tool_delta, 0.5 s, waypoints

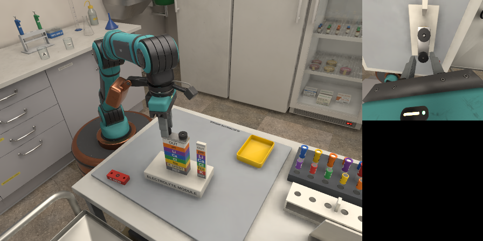R -72 449 597, 0 100 0, -21 0 -98, 36. Camera 649, -4 58 81, 100 7 0

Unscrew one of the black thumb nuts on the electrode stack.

R500500504500500500464
